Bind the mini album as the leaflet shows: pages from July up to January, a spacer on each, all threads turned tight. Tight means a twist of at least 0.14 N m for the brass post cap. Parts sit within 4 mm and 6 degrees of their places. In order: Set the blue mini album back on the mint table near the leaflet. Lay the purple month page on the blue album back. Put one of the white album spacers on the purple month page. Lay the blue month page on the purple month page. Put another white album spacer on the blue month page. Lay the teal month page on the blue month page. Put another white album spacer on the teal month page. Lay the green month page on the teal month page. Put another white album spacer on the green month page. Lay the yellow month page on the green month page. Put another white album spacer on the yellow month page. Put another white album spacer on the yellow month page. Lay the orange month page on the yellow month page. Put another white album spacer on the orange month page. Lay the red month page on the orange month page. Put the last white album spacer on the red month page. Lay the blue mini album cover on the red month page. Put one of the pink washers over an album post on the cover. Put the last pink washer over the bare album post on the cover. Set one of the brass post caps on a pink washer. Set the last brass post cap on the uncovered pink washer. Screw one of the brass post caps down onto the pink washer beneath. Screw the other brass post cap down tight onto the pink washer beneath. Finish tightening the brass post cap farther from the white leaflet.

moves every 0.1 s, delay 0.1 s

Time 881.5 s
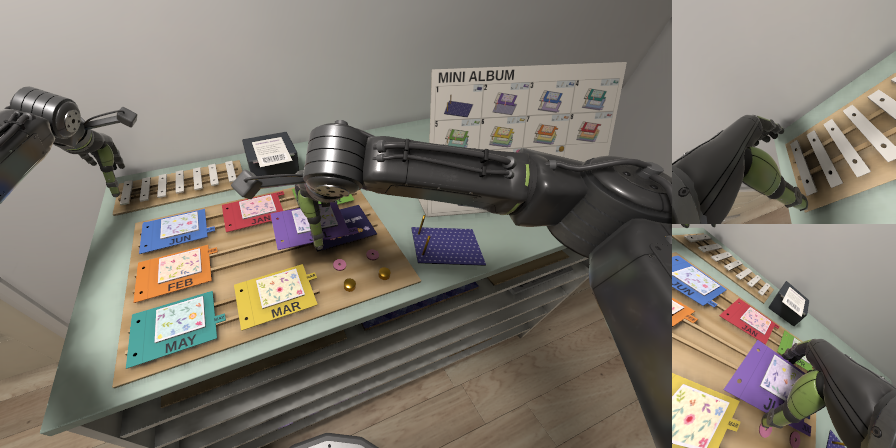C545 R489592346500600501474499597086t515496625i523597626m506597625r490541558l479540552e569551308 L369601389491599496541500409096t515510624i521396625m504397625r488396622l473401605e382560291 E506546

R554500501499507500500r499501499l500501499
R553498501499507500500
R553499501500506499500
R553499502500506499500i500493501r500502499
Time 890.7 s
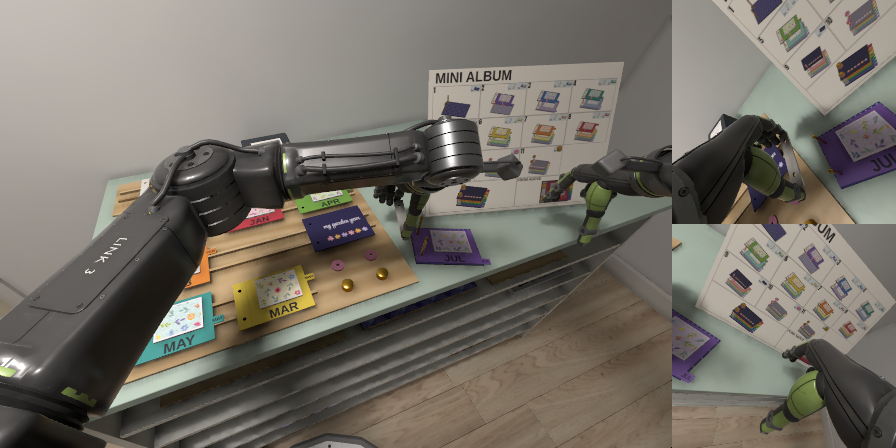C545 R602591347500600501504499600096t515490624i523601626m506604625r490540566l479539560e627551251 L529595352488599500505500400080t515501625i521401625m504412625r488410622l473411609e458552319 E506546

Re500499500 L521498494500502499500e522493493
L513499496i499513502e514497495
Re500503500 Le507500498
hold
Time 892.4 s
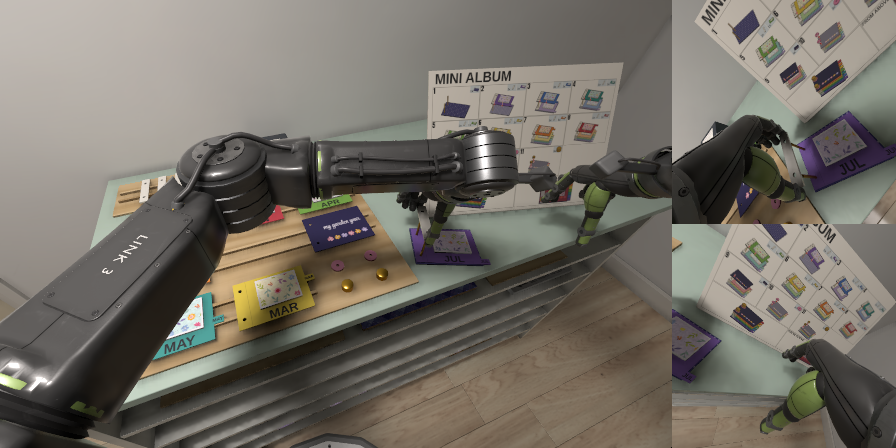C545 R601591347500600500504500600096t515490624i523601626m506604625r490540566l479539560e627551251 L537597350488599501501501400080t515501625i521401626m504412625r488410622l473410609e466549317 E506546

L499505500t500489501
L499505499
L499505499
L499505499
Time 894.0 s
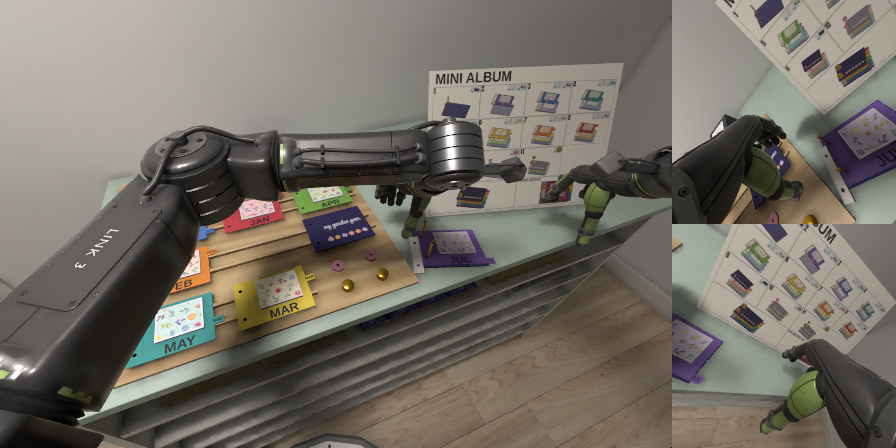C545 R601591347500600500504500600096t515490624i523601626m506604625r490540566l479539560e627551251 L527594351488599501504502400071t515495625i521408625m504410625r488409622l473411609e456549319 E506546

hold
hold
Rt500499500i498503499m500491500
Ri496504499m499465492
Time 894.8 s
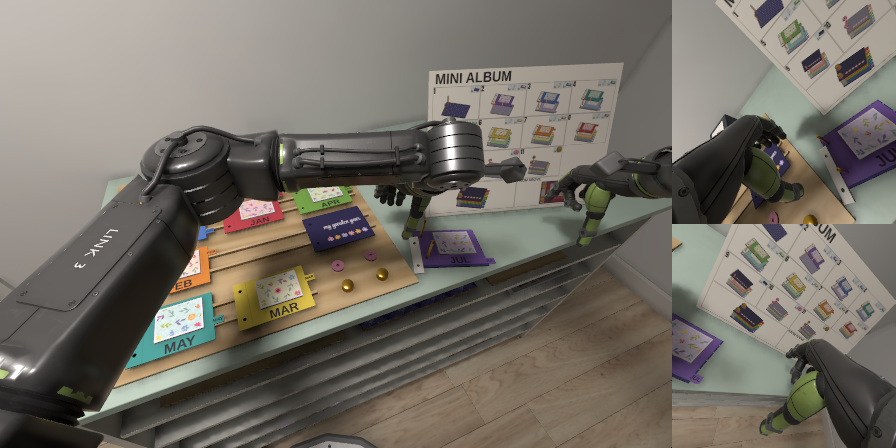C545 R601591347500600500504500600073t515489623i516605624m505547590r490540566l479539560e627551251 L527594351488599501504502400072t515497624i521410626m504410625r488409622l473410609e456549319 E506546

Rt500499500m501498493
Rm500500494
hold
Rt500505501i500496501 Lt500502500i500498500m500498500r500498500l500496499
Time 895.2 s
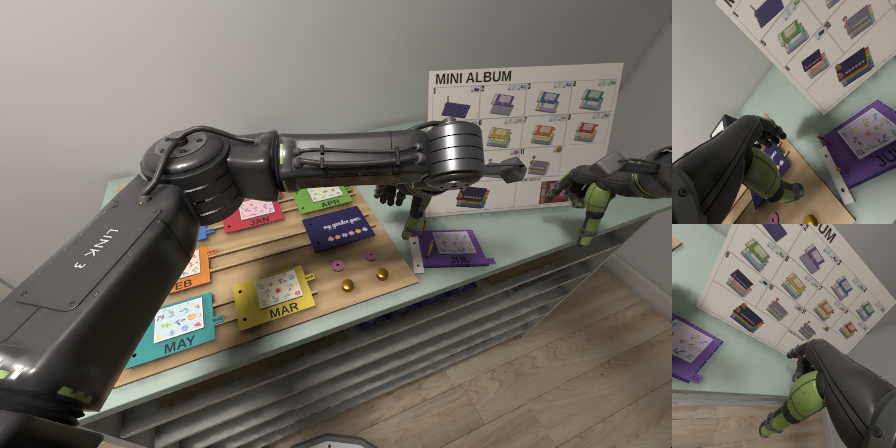C545 R601591347500600500504500600073t515487623i515606624m506544576r490540566l479539560e627551251 L527594351488599501504502400072t515497624i521410626m504410625r488409622l473410609e456549319 E506546

R496499499500498500500t500512502i500482499 L493499498t500513500i500487500m500486500r500490500l499488494
R492499499500495499500t500512501i500483498 L485498497500498500500r500490500
R487499499499492499500t500512499i500486493 L474498496500497500500t500510499i500491499r500491500
R483499499499489499500t500511493i501487484 L466498494500496500500r500495500
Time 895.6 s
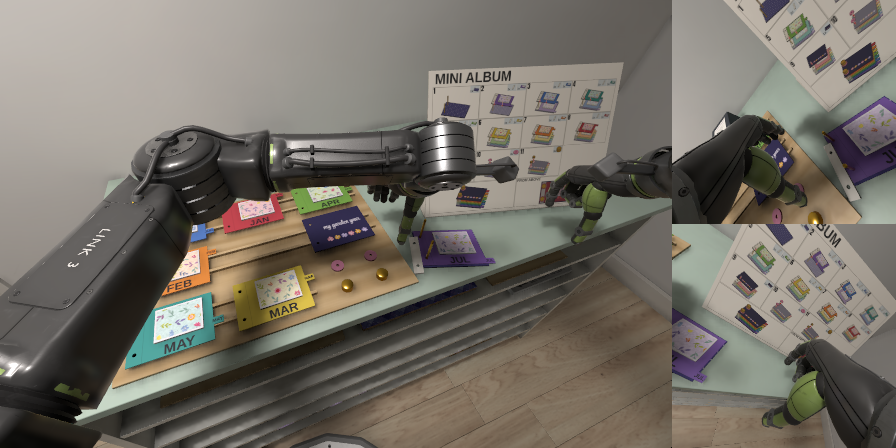C545 R599591347501600500499500600053t515499625i515588623m506544574r490540566l479539560e627551252 L523594350488599501506502400096t515508624i521397625m504397626r488400622l472399604e453549320 E506546

R480500500499486499500t500512486i501489486 L458498493500495500500l500499500e465489501
R477500500499483499500t501511484i501490490e497501509 L451497491500495501500e459484500
R475500499498482499500t501511488i501491498e496497509 L447496490500494501500e454481496
R473499499499482498500t501512494i500495500 L446496491500494500500e454483493
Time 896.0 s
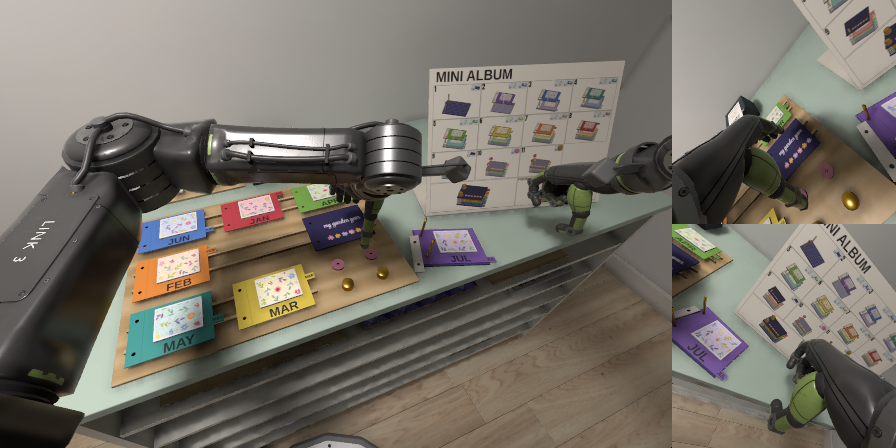C545 R591592347502600499477502597031t516514610i516575608m506544574r490540566l479539560e626553255 L504593347488599501513502401096t515510624i521397625m504396625r488396622l472397603e437546320 E506546

R474503498498482498500t501510498i501495500 L445500491500494501500e453493490
R474500499499482499500t500501499i501497499r500500499l500500499 L445497491500494501500e454493487
R474501499498482499500t499495500i500498500r500500499l500499500 L446497491500494501500e455488483
R474500500498482499500t500499500r499500500 L447497491500494501500e455490480
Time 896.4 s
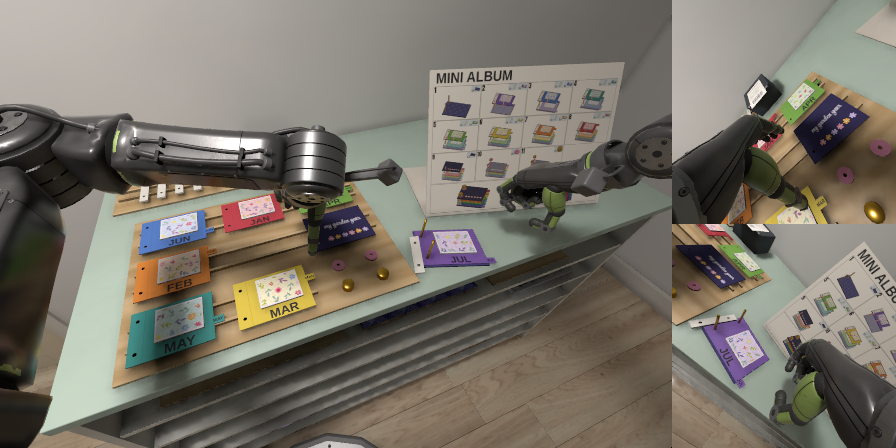C545 R580593347505600497451505587019t517523607i517569607m506544574r490540566l479539559e624552260 L480592343488599500522503403096t515510624i521396625m504396625r488396622l472397603e417541316 E506546

R475501499499482499500t501502500r500500501 L446498491499494500500e455497476
R474500499499481498500t501504500 L446498491500494500500
R474500499498481498500t500501499i500499499l500501500 L447497491500494501500
R474501499498482499500t500503499i501496498m500500499r500500498l500501498 L448497492500494501500
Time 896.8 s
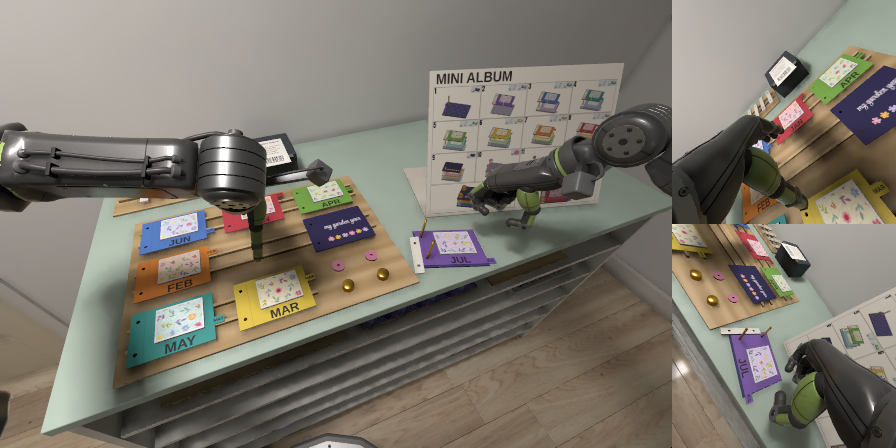C545 R569593347509600497429509570019t517523607i517569608m506544574r490540566l479538560e621552268 L457592340488599499531502405096t515510624i521396625m504396625r488396622l472397603e396539305 E506546

R475501499499482499500t499500500i500499500m500500501r500500499l500501500 L453498493500494501500
R475501499499482499500t500502500i500498500m500499500l500500499 L460499493500495501500
R475501499498482499500i499502501m500500501r500500501l501500501 L470498494500497500500
R475501499498482498500i500502500 L479498496500498500500e487499482
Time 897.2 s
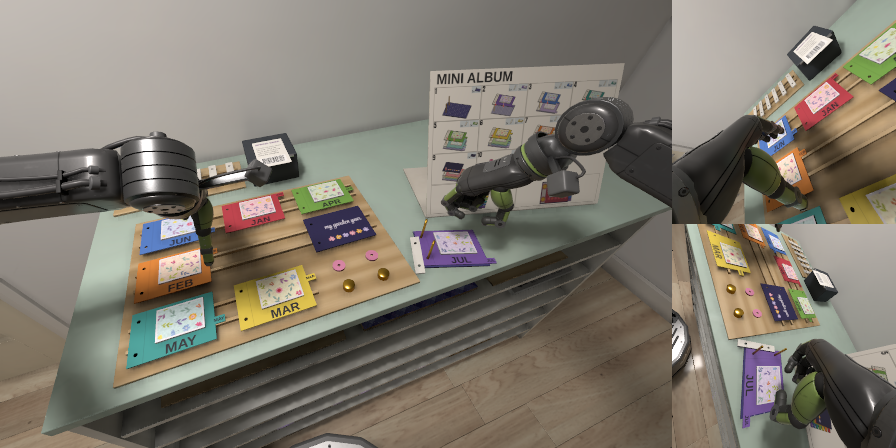C545 R558594347511599497413511547016t517525606i517567607m506543574r490540565l478539559e616553276 L438591337488599497539503408096t515510624i521396625m504396625r488396622l472397603e381542291 E506546

R475501499499482498500 L488499498e493498490
R475501499499482499500 L496499499
R476502499498482499500
R477503498498483499500
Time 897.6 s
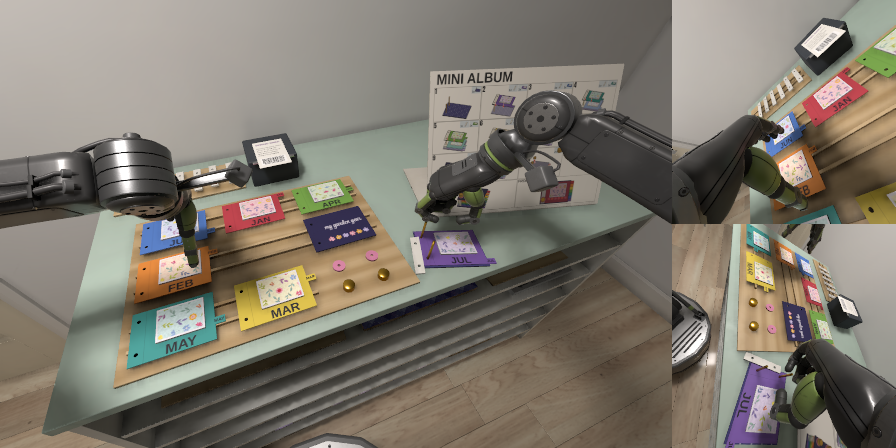C545 R547595347514599498403514521016t517525606i517569607m506544574r490540566l479539560e609554285 L433591336488599497540502408096t515510624i521396625m504396625r488396622l472397603e377542286 E506546

R479509498499487499500
R483517498500493499500
R490520498
R496518499
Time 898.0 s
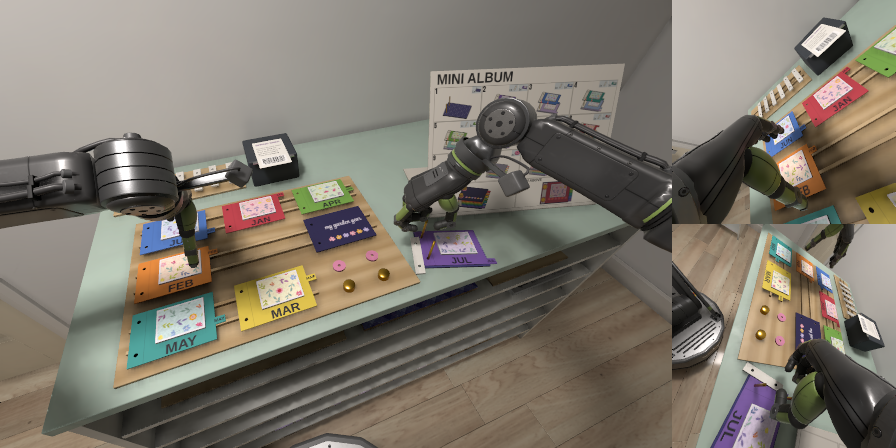C545 R539601346516599499401516505016t517525606i517569607m506544574r490540566l479539560e602556292 L433592336488599497540502408096t515510624i521396625m504396625r488396622l472397603e377542286 E506546

R500511500
hold
hold
hold
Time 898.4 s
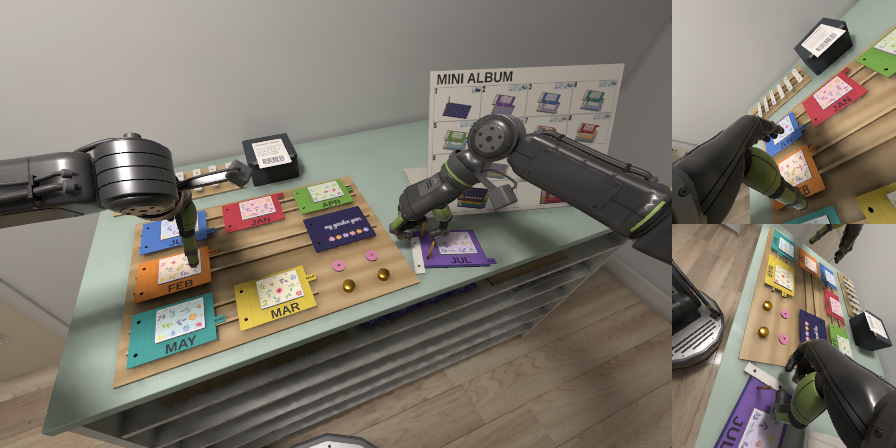C545 R538605347516599499401516505016t517525606i517569607m506544574r490540566l479539560e601559292 L433591336488599497540502408096t515510624i521396625m504396625r488396622l472397603e377542286 E506546

hold
hold
R501500499 L501499499
hold
L501499499
R501499499
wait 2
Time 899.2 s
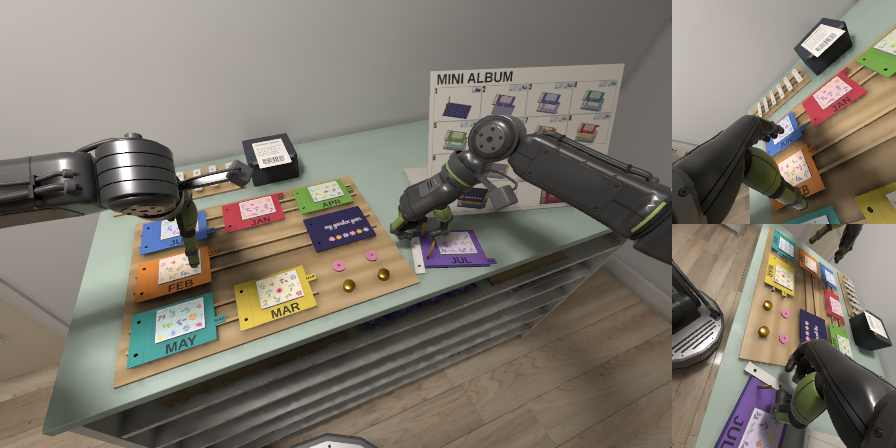C545 R538605347516599500401516505016t517525606i517569607m506544574r490540566l479539560e601559292 L433592336488599497540502408096t515510624i521396625m504396625r488396622l472397603e377542286 E506546

R500502500
R500507501e499499501
R500511501e499503500
R501513500e499506500
R501515500
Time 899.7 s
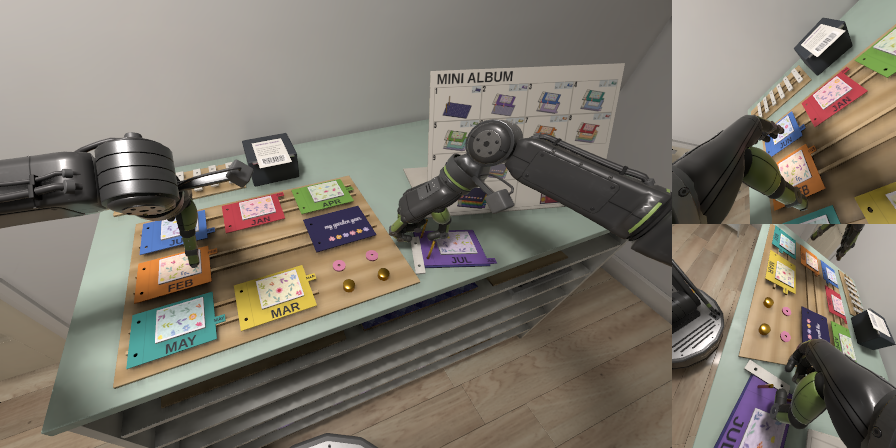C545 R538608347516599499401516505016t517525606i517569607m506544574r490540566l479539560e601560292 L433592336488599497540502408096t515510624i521396625m504396625r488396622l472397603e377542286 E506546

R500514499
R500511499
R500508499
R501505499
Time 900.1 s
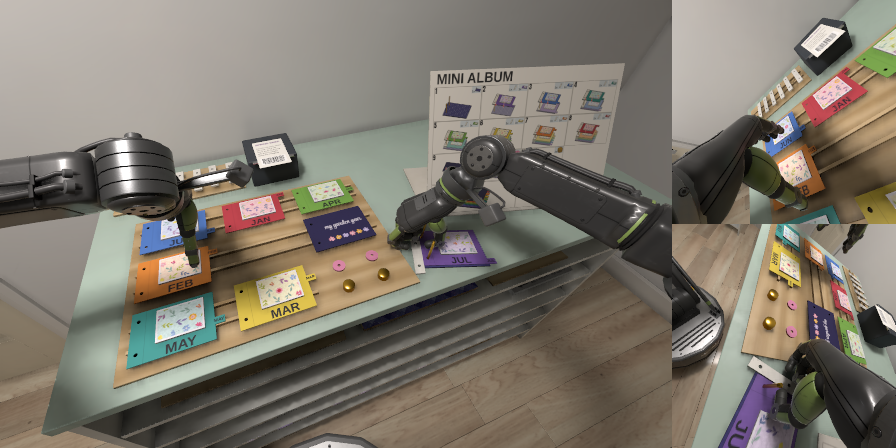C545 R538615347516599499401516505016t517525606i517569607m506544574r490540566l479539560e600562292 L433591336488599497540502408096t515510624i521396625m504396625r488396622l472397603e377542286 E506546

hold
Ri499501501
Ri499501502
Rt500502501i499500502
R502502499499501499500t500502500i500499501m500500499
R502499499499502500500t501505499i501496499m500500497r500500498l500500498
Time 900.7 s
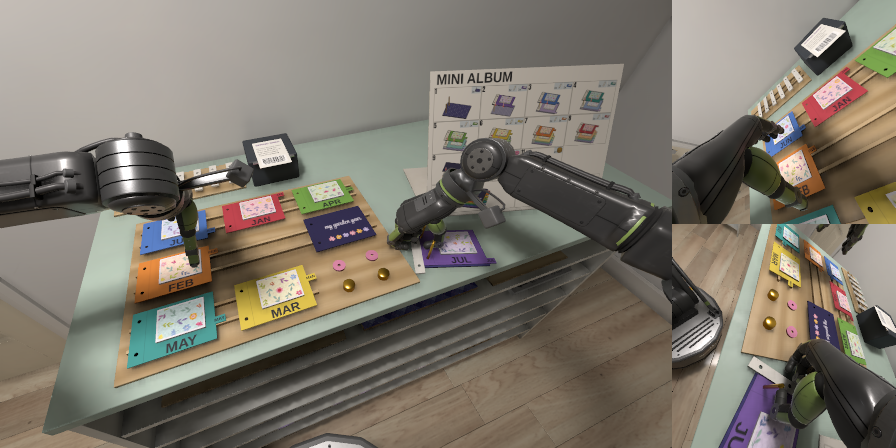C545 R538615348515599500401515505015t517526606i517568607m506544574r490540566l479539560e601563292 L433591336488599497540502408096t515510624i521396625m504396625r488396622l472397603e377542287 E506546

R502497502500502500500t501507497i501493497r500500497l500500497
R501496505500502501500t500499500i500500501m500499500r500500499l500500499
R499497506500503502500t500497501i499502501m500500502r500500502l500500502
R499501505i499504502r500500502l500500502
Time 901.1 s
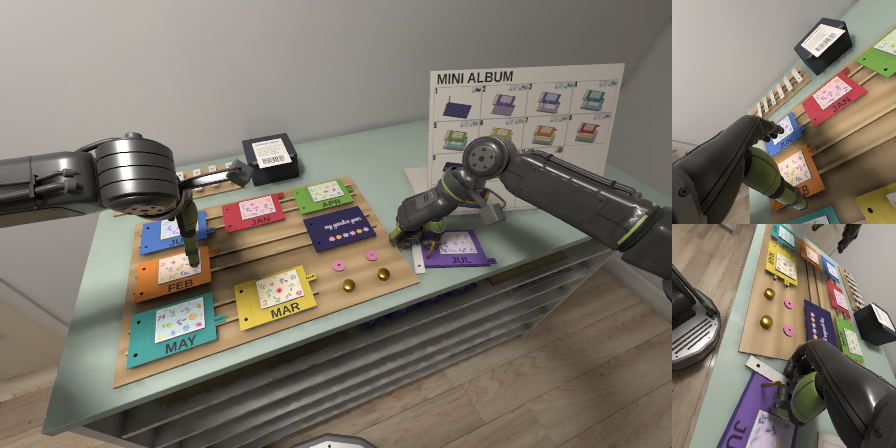C545 R538614349514599499401514507007t518531605i518563606m506543572r490540564l479539557e601563291 L433592336487599497540502408096t515510624i521396625m504396625r488396622l472397603e377542286 E506546

R500503503501501501500
R500503501m500500501
R500502500
hold
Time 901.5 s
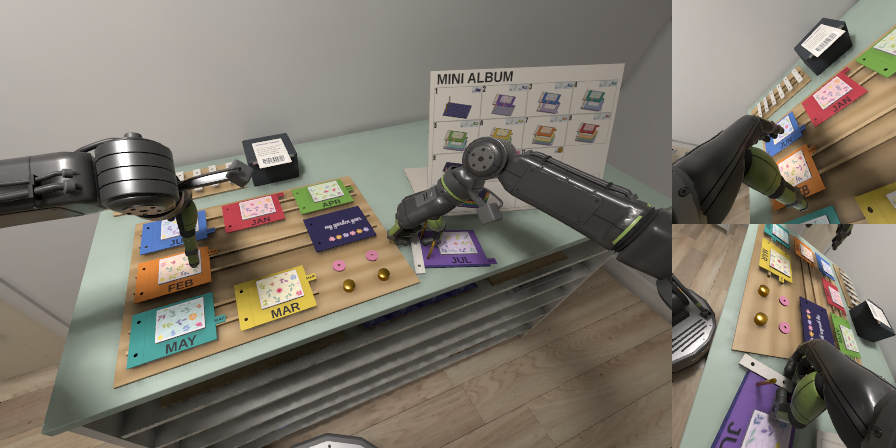C545 R538615350512599499401512510013t517527606i517567608m506544574r490540566l479539559e600564292 L433591336488599497540502408096t515510624i521396625m504396625r488396622l472397603e377542286 E506546

R500501499
hold
Rt500502500i500498500
R501501498t500505500i501495500
R502500498
R503499499i501495500
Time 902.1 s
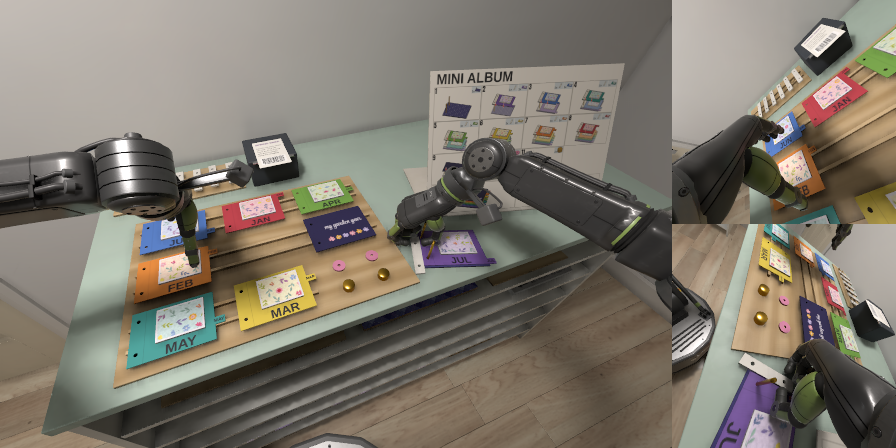C545 R538616351511599499401512510011t517529606i518564608m506543574r490540566l479539559e600564292 L433591336488599497540502408096t515510624i521396625m504396625r488396622l472397603e377542286 E506546

Rt500502500i500495500
Rt500499500i500499500
Rt500499499i500498498m500500499r500500499l500500499
R500500499t501501499i501498498m500500497r500500497l500500497
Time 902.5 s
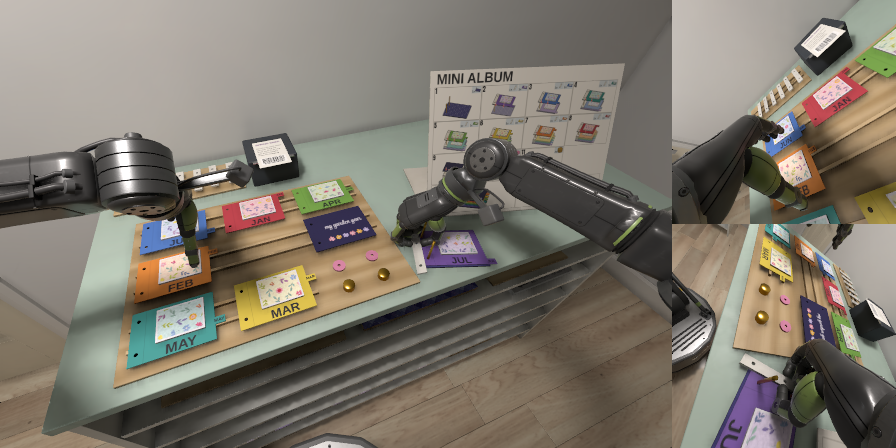C545 R539616351512599499401512510006t517531606i518560609m506543574r490540566l479539559e600564291 L433591336488599497540502408096t515510624i521396625m504396625r488396622l472397603e377542286 E506546

Rt501503499i501496498
Rm500500497r500500497
Ri500496499m500500497r500500497l501501498
R500498499m500500497l501501498
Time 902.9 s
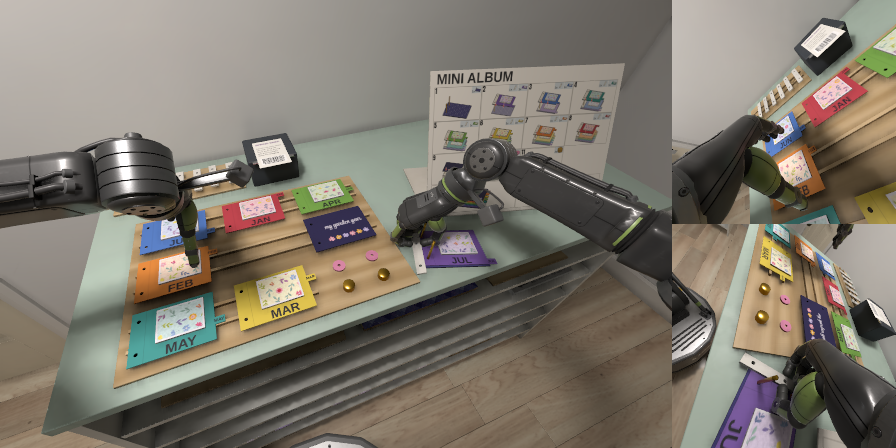C545 R539616350512599499401512510005t518532606i519560608m506543571r490540563l478539557e600564291 L433591336488599497540502408096t515510624i521396625m504396625r488396622l472397603e377542286 E506546

R500497499m500500497r500500497l501501498
R501495499m500500497r500501498l500500498
R501493499
R500492500
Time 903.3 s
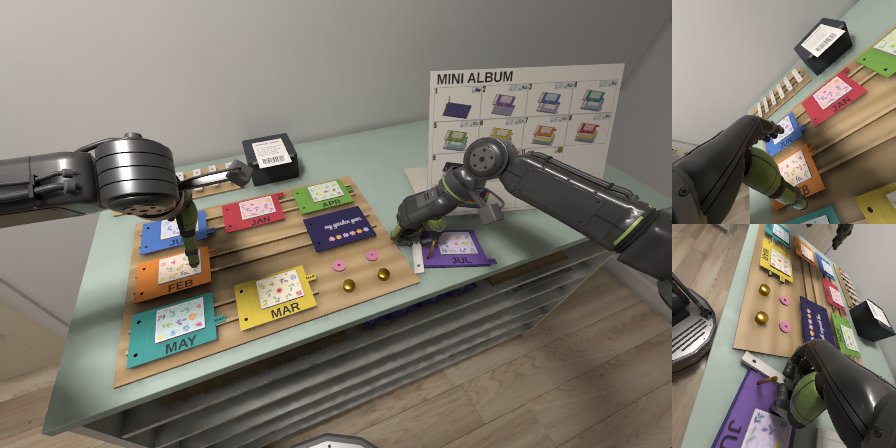C545 R539615350512599499401512510004t518533606i518560608m506543567r490540560l479540554e600564291 L433591336488599497540502408096t515510624i521396625m504396625r488396622l472397603e377542286 E506546

R500492500t499501499m500501499r499501499l500501499
R501494499
hold
hold
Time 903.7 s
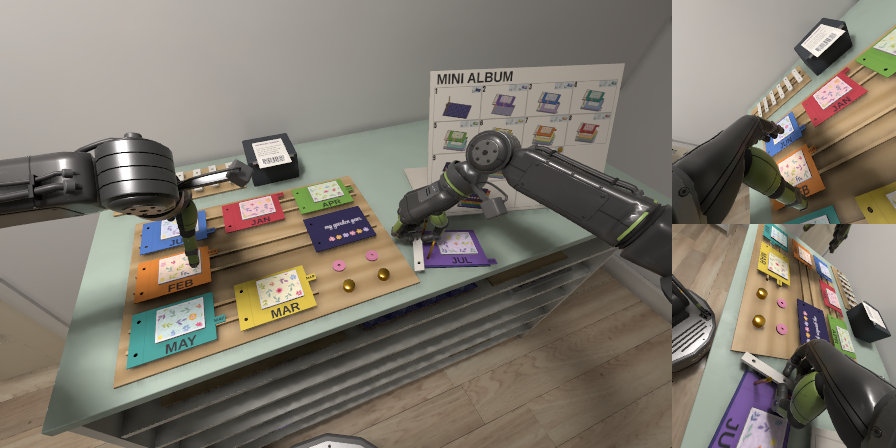C545 R539612351512599499401512510005t518533605i518560608m506544566r490541559l478541553e600563292 L433591336488599497540502408096t515510624i521396625m504396625r488396622l472397603e377542286 E506546

R498495499
R496491499
R491488499
R486489499t499500500i501495497
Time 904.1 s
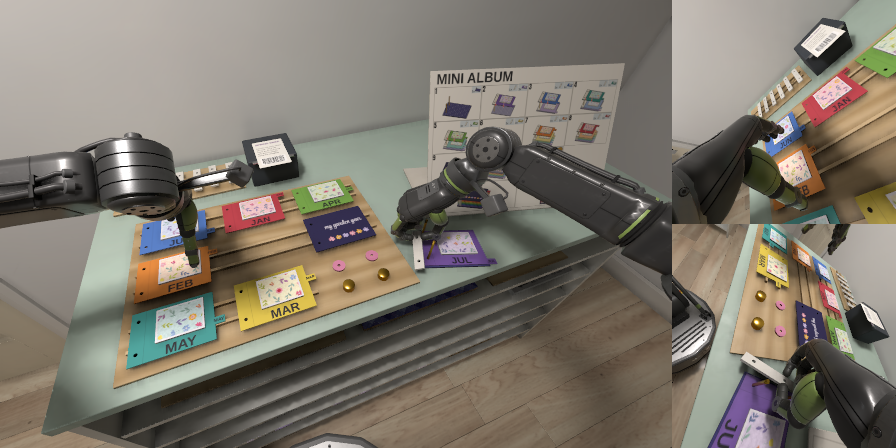C545 R538611350512599499401512510005t518533605i518560608m506544566r490541559l478541553e600562292 L433591336488599497540502408096t515510624i521396625m504396625r488396622l472397603e377542286 E506546

R480491499e490494508
R475493499e487494510
R470496499500499501500e482498513
R467498500499497502500e478501514
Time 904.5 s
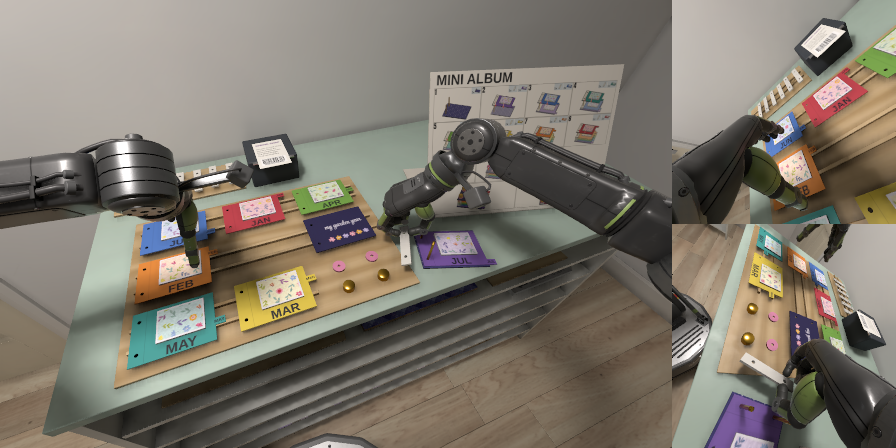C545 R529607351512599499401512510005t518532606i518560608m506544566r490541559l478541553e596560295 L433592336488599497540503408096t515510624i521396625m504396625r488396622l472397603e377542286 E506546

R465498502499495502500
R465499503499494503500
R465500503499494503500
R465500503499495503500
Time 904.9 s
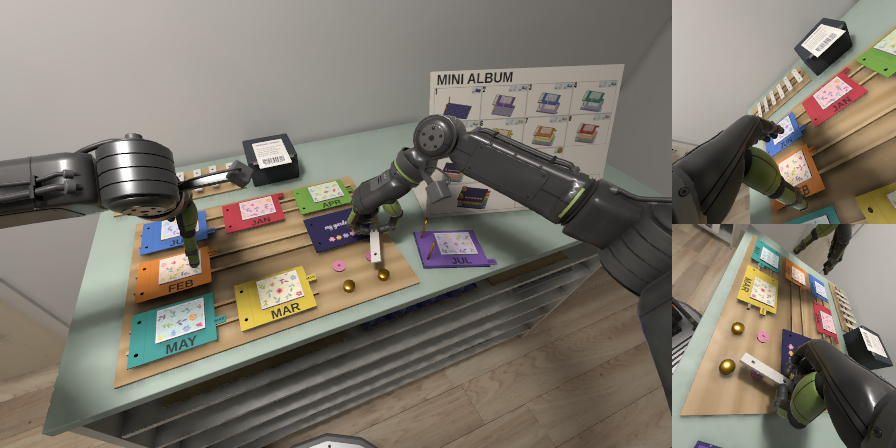C545 R514607352509600498400509503005t518532606i518560608m506544566r490541559l478541553e585561301 L433592336488599497540502408096t515510624i521396625m504396625r488396622l472397603e378542286 E506546

R465500503500495503500
R465500503500494503500
R465499503499494503500e465500509
R466499503499494503500e464497508
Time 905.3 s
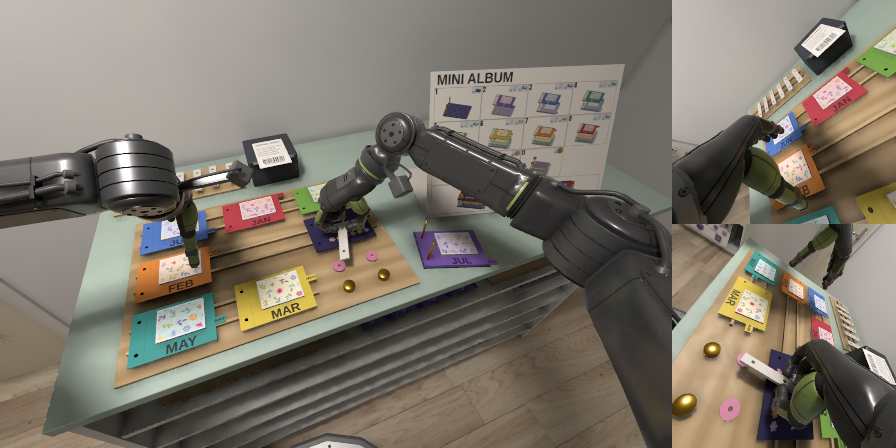C545 R498607353505600497400505494005t518532606i518560608m506544566r490541559l478541553e571563306 L433592336488599497540502408096t515510624i521396625m504396625r488396622l472397603e378542286 E506546

R466499503500494503500
R467500502500495503500
R471500502499495502500e462496502
R474500502499496502500e464492501
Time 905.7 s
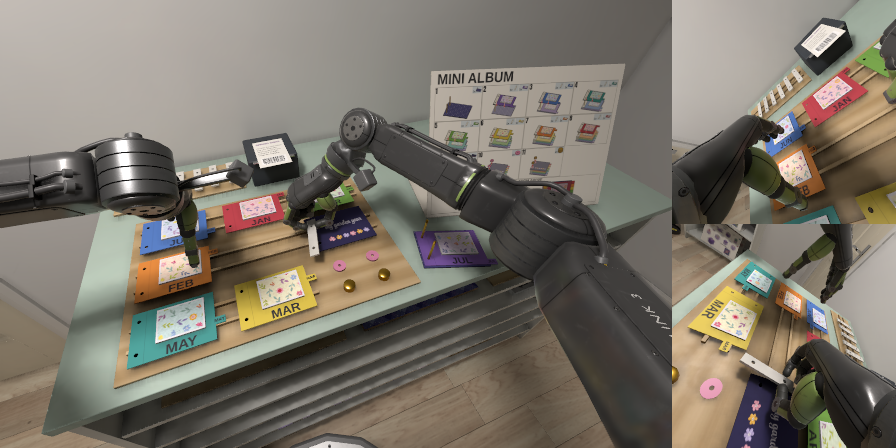C545 R483607355501600496401500485005t518532606i518560608m506544566r490541559l478541553e555562309 L434591336488599497540502408096t515510624i521396625m504396625r488396622l472397603e378542286 E506546

R478499502500497502500e468493500
R483499501500497502500
R487499501
R491499500500498501500
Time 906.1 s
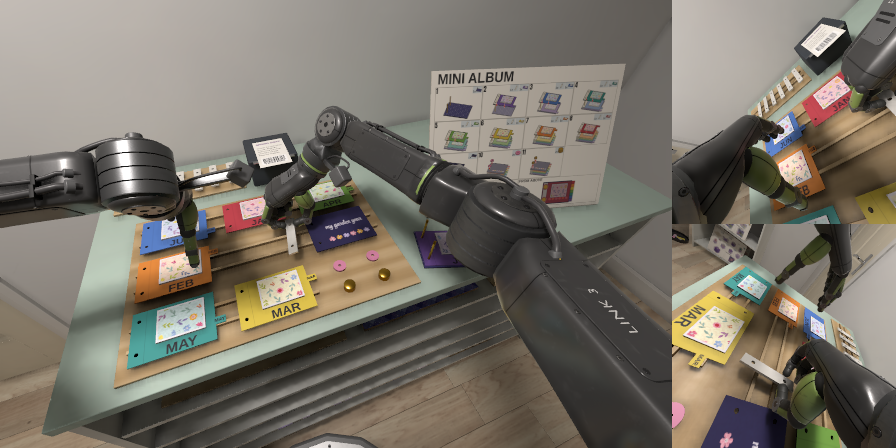C545 R472608356499600494402497480005t518532606i518560608m506544566r490541559l478541553e542559309 L434592336488599497540502408096t515510624i521396625m504396625r488396622l472397603e378542286 E506546

R496498499
R499498499
hold
hold
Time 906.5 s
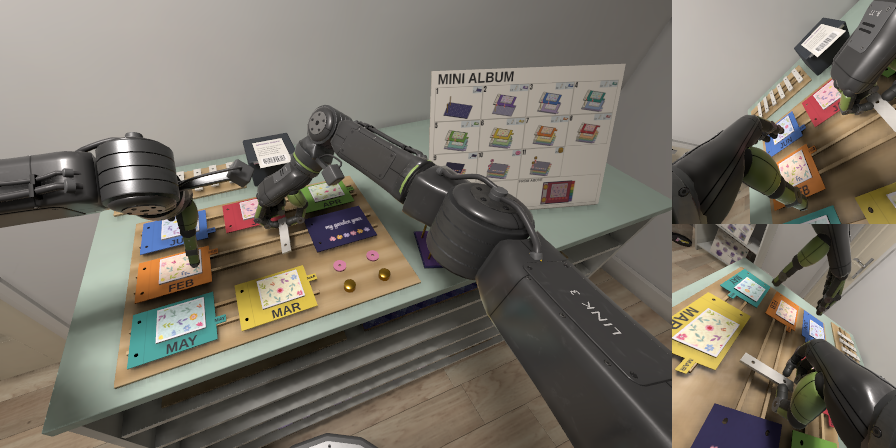C545 R469608357498600494403497478005t518532606i518560608m506544566r490541559l478541553e536559308 L434591336488599497540502408096t515510624i521396625m504396625r488396622l472397603e378542286 E506546

hold
hold
R502499498
hold
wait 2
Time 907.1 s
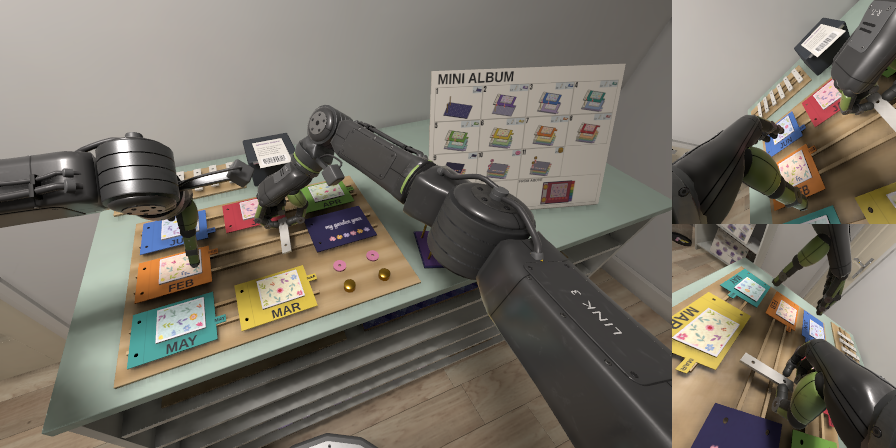C545 R470608357498600494402497478005t518532606i518560608m506544566r490541559l478541553e537559308 L434591336488599497540502408096t515510624i521396625m504396625r488396622l472397603e378542286 E506546

R501503498
R501506498
R501508499
R501507499
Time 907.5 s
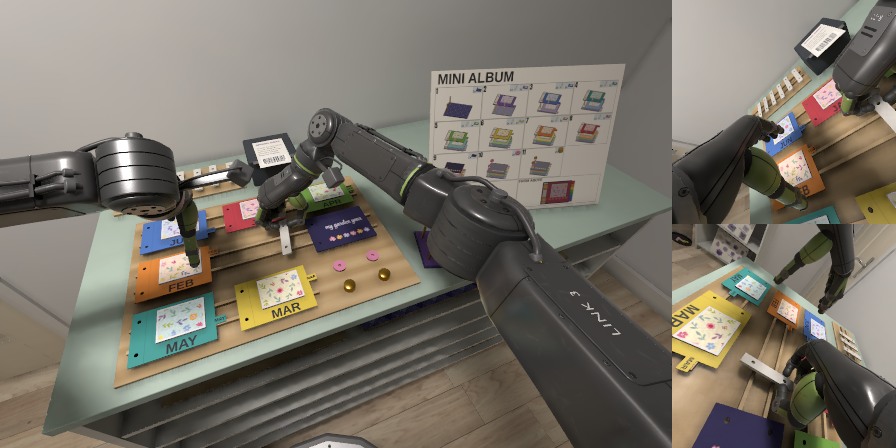C545 R470609357498600494402497478005t518532606i518560608m506544566r490541559l478541553e537560308 L434591336488599497540502408096t515510624i521396625m504396625r488396622l472397603e378542286 E506546

R501505499
R501503499
hold
R501500498
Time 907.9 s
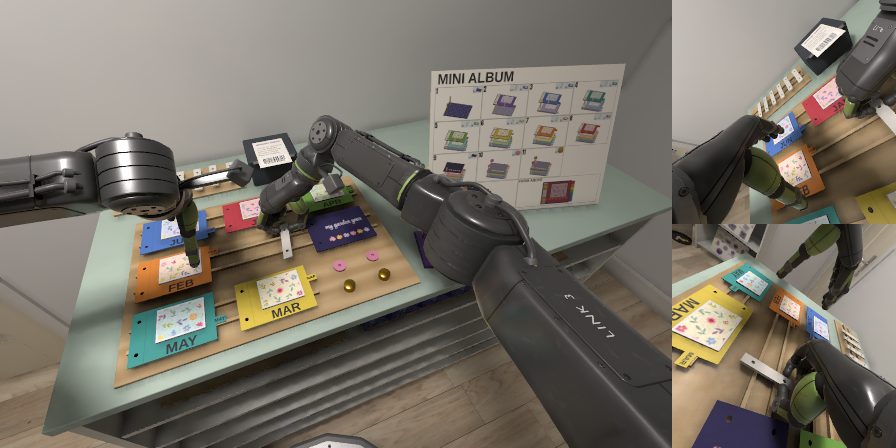C545 R470612357498600494403497478005t518532606i518560608m506544566r490541559l478541553e536561307 L434591336488599497540502408096t515510624i521396625m504396625r488396622l472397603e378542286 E506546

hold
R501499499
hold
hold
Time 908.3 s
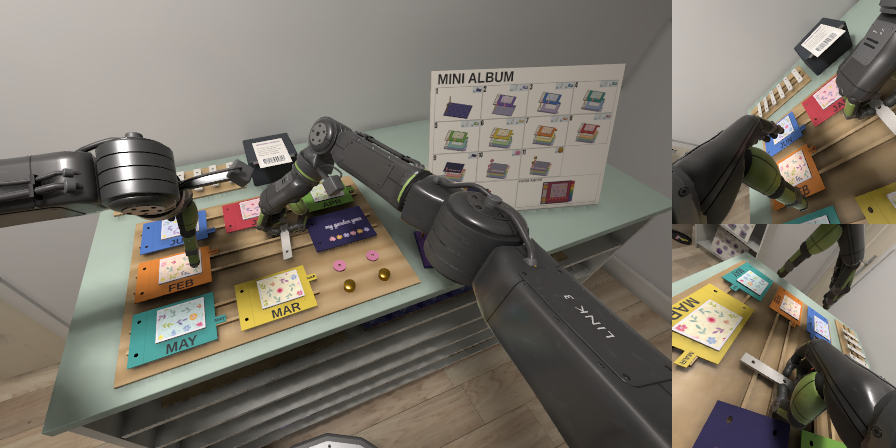C545 R470613357498600494402497478005t518532606i518560608m506544566r490541559l478541553e536562307 L434591336488599497540502408096t515510624i521396625m504396625r488396622l472397603e378542286 E506546

R501498498t499501500i501496498
Ri500499499
R501498499t500499500i500501500
R501498499t500496500i499503500
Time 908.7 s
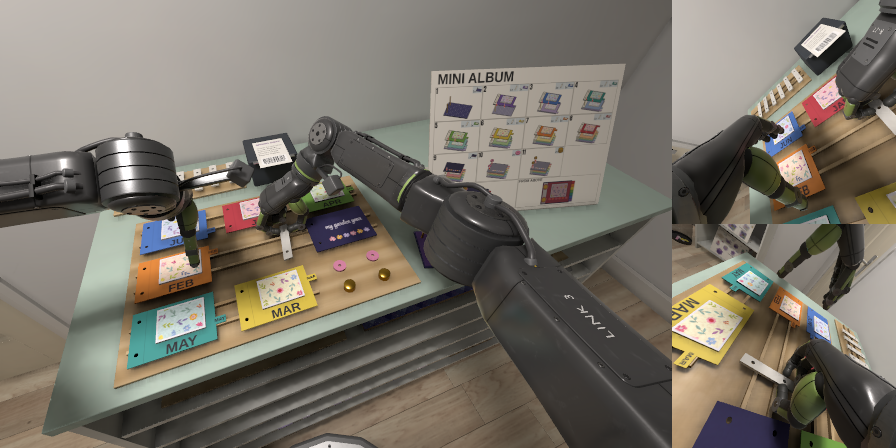C545 R470612357498600494403497478005t518532606i518560608m506544566r490541559l478541553e536561307 L434591336488599497540502408096t515510624i521396625m504396625r488396622l472397603e378542286 E506546

R501495498t500494500i499505499
R501492498t499492500i499509499m500499504r500499503l500498502
R501487499t499496500i499506499m500500506r501498503l500498503
R501483499m500500506r501498504l500499502
